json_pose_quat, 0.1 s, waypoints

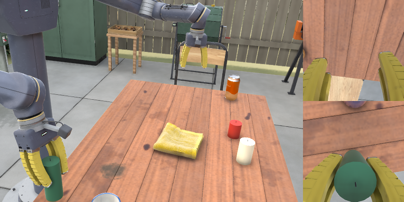R 618 -496 841, 28 -1 -96, -1 -100 1, 38. L 699 350 923, 0 0 -100, -87 -50 0, 81. Camera 1113 -926 1370, -40 81 -44, 89 46 4
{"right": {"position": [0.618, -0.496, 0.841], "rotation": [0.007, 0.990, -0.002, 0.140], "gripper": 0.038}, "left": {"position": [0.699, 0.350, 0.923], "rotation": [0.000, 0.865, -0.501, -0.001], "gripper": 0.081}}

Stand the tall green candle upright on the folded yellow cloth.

{"right": {"position": [0.618, -0.495, 0.863], "rotation": [0.012, 0.990, 0.001, 0.139], "gripper": 0.000}, "left": {"rotation": [0.001, 0.867, -0.498, -0.001], "gripper": 0.080}}
